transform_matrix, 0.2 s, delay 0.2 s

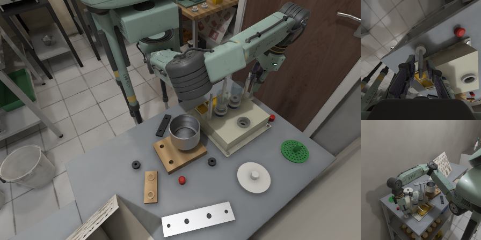R 504 260 94, -9 -18 -98, 89 -45 0, 28. Base. Camera 868 -249 609, -56 27 -78, 50 86 -6
matrix: 0.440 0.893 -0.091 0.504 0.875 -0.450 -0.178 0.260 -0.200 -0.002 -0.980 0.094; gripper: 0.028
base: 0.000 0.000 0.000

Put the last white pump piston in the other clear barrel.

matrix: 0.437 0.895 -0.090 0.504 0.878 -0.446 -0.175 0.260 -0.197 -0.002 -0.980 0.084
